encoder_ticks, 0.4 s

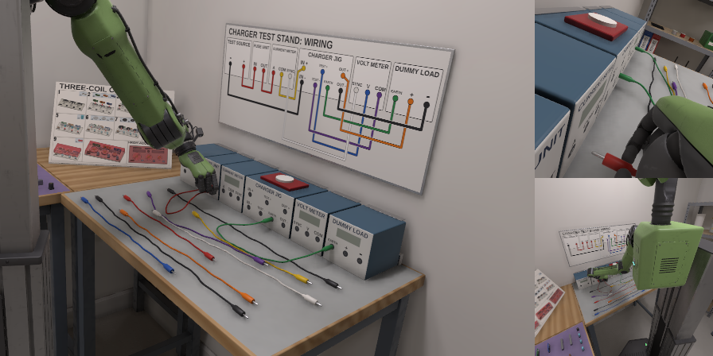R joints 7 33 71 -109 148, 322 -518 40, 4 -24 -97, -92 -39 6, 1, tips 18 35 106, 18 57 108, 7 44 65, -10 42 58. Torso joints 873. Base. Camera -974 -258 536, 90 -31 -31, -29 -95 11
2129,2420,2861,808,3732,1,18,35,106,18,57,108,7,44,65,-10,42,58,873,0,0,2048

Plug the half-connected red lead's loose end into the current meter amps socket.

2163,2420,2794,834,3718,0,18,39,104,19,54,106,7,44,65,-10,42,58,873,0,0,2048
